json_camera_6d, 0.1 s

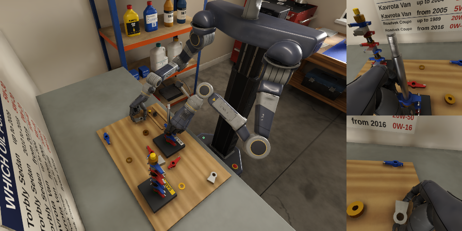R -197 19 1062, 9 94 32, -98 14 -16, 30, tips 15 16 124, 15 76 125, 6 45 63, -10 42 56, -22 41 51. L -19 54 861, -43 46 78, 45 -64 63, 25, tips 16 -19 124, 15 -74 125, 6 -43 74, -10 -40 66, -21 -39 60. Base. Camera 808, 1 -70 -72
{"right": {"position": [-0.197, 0.019, 1.062], "rotation": [0.196, 0.294, -0.936, -0.977, 0.144, -0.160], "gripper": 0.030, "thumb": [0.015, 0.016, 0.124], "index": [0.015, 0.076, 0.125], "middle": [0.006, 0.045, 0.063], "ring": [-0.010, 0.042, 0.056], "little": [-0.022, 0.041, 0.051]}, "left": {"position": [-0.019, 0.054, 0.861], "rotation": [-0.782, -0.620, -0.068, 0.450, -0.637, 0.626], "gripper": 0.025, "thumb": [0.016, -0.019, 0.124], "index": [0.015, -0.074, 0.125], "middle": [0.006, -0.043, 0.074], "ring": [-0.010, -0.040, 0.066], "little": [-0.021, -0.039, 0.060]}, "base": [0.000, 0.000, 0.000]}

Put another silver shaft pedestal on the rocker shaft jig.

{"right": {"position": [-0.196, 0.009, 1.050], "rotation": [0.203, 0.292, -0.934, -0.975, 0.151, -0.165], "gripper": 0.014, "thumb": [0.016, 0.028, 0.123], "index": [0.016, 0.063, 0.123], "middle": [0.006, 0.045, 0.063], "ring": [-0.011, 0.043, 0.056], "little": [-0.022, 0.042, 0.050]}, "left": {"position": [-0.016, 0.047, 0.849], "rotation": [-0.778, -0.626, -0.050, 0.466, -0.629, 0.623], "gripper": 0.024, "thumb": [0.016, -0.020, 0.124], "index": [0.015, -0.074, 0.125], "middle": [0.006, -0.043, 0.074], "ring": [-0.010, -0.041, 0.065], "little": [-0.021, -0.039, 0.060]}, "base": [0.000, 0.000, 0.000]}
